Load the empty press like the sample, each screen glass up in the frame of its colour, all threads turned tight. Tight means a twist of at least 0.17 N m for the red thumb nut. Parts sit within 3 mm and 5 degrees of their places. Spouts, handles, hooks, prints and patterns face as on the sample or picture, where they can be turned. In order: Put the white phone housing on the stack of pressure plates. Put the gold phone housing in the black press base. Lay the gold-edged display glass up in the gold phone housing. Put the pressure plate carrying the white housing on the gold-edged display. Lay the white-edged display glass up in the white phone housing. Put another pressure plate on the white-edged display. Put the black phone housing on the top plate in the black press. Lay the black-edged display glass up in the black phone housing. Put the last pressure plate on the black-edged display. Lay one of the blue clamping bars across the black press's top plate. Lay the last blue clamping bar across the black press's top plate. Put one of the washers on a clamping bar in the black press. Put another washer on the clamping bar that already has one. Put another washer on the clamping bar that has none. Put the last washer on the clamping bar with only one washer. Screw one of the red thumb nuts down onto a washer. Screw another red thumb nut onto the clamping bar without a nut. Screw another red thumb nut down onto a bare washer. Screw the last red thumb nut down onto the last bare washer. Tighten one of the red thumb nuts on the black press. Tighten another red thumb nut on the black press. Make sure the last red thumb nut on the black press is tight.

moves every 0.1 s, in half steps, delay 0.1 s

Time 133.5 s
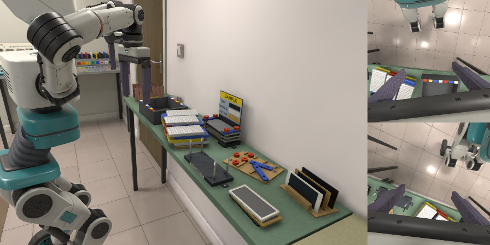C523 R458560455500600500435500576128e431508386 L425552539500600500435500576128e362498577

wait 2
R500502500e501496497 L500502500e501494504
Re505492496 Le502488506
Re506488494 Le500482508
Re506484494 Le501478510
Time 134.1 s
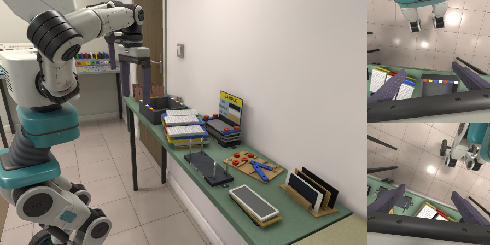C523 R458560455500600500435500576128e432507386 L425552539500600500435500576128e362497578

Re508480493 Le504476511
Re508480493 Le504474511
Re508478493 Le503474510
Re506478494 Le503474510
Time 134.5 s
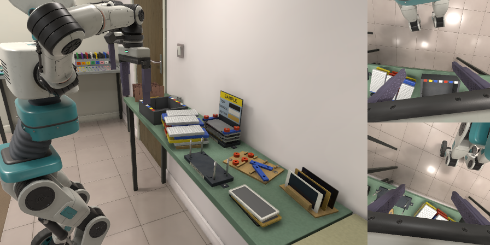C523 R458560455500600500435500576128e434503385 L425552539500600500435500576128e362492580

Re507480496 Le504476507
Re505484496 L500500500e504482507
R500498500e503488497 Le502486506
Re501492497 L500498500
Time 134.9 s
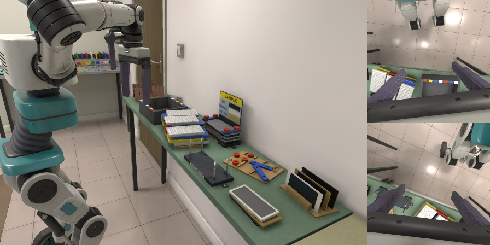C523 R458561455500600500435500576128e435498384 L425552539500600500435500576128e363487582

hold
hold
hold
hold
R501502497500502500500
